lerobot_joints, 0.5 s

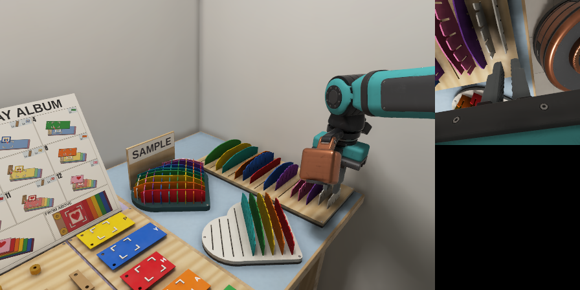R joints -17 -9 117 0 72 -120, 529 145 69, 0 -1 -100, -67 -74 0, 12. Base. Camera -108 450 482, 90 -4 -44, -3 -100 3
{"j1.pos": -17.4, "j2.pos": -8.9, "j3.pos": 116.9, "j4.pos": -0.4, "j5.pos": 71.8, "j6.pos": -120.1, "grip.pos": 11, "forward.pos": 0.0, "left.pos": 0.0, "turn_left.pos": 0.0}

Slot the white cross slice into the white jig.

{"j1.pos": -17.4, "j2.pos": -7.6, "j3.pos": 121.0, "j4.pos": -0.4, "j5.pos": 66.3, "j6.pos": -119.5, "grip.pos": 11, "forward.pos": 0.1, "left.pos": 0.1, "turn_left.pos": 0.0}
